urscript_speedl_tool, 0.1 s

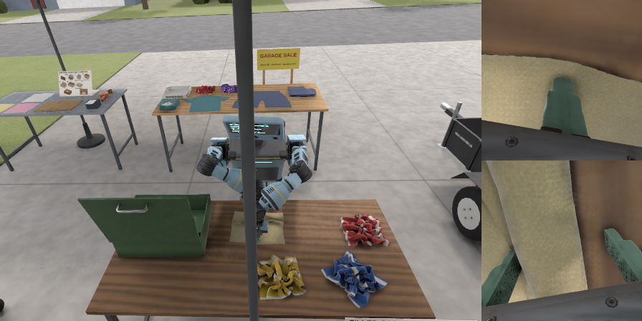R 47 1248 1264, 0 100 0, 3 0 100, 90. L 36 1252 1085, 0 100 -1, -99 1 15, 0. Base. Camera 1265, -3 56 83, 100 5 0

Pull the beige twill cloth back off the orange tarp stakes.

speedl(in_tool([0.000, 0.000, 0.000, 0.00, 0.00, 0.00]), a=5) # right
rq_move(47) # right
speedl(in_tool([0.024, -0.002, -0.005, 0.00, 0.00, 0.00]), a=5) # left
rq_move(254) # left
set_base([0.000, 0.000, 0.00])
